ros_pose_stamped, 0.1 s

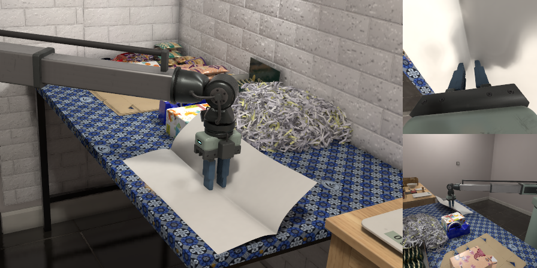R 121 -1041 23, 0 0 -100, 71 -70 0, 24. Camera -983 -1288 597, 90 23 -37, 27 -96 6
pose: {position: {x: 0.1214, y: -1.0414, z: 0.0226}, orientation: {x: -0.923, y: -0.385, z: 0.000, w: 0.001}}
gripper: {position: 0.0242}

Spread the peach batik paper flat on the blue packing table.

pose: {position: {x: 0.1214, y: -1.0414, z: 0.0125}, orientation: {x: -0.923, y: -0.385, z: 0.001, w: 0.000}}
